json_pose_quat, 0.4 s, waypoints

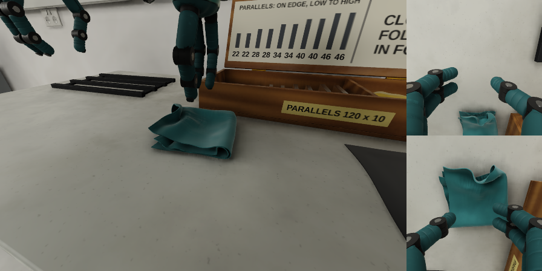R 432 141 93, 1 1 -100, 99 13 2, 50, tips 0 -34 145, 12 33 147, -12 33 147. L 406 390 146, 1 0 -100, 100 0 1, 44, tips 0 31 145, 12 -30 146, -12 -31 146. Base. Head 22 30. Camera 188 34 154, 80 32 -50, 37 -93 0
{"right": {"position": [0.432, 0.141, 0.093], "rotation": [0.001, 0.658, 0.753, 0.009], "gripper": 0.050, "thumb": [0.000, -0.034, 0.145], "index": [0.012, 0.033, 0.147], "middle": [-0.012, 0.033, 0.147]}, "left": {"position": [0.406, 0.390, 0.146], "rotation": [0.001, 0.706, 0.708, 0.003], "gripper": 0.044, "thumb": [0.000, 0.031, 0.145], "index": [0.012, -0.030, 0.146], "middle": [-0.012, -0.031, 0.146]}, "base": [0.000, 0.000, 0.000], "head": [0.384, 0.522]}

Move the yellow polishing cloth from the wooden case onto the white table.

{"right": {"position": [0.439, 0.123, 0.098], "rotation": [0.001, 0.658, 0.753, 0.010]}, "left": {"position": [0.406, 0.391, 0.146], "rotation": [0.000, 0.703, 0.711, 0.003], "middle": [-0.012, -0.030, 0.146]}}
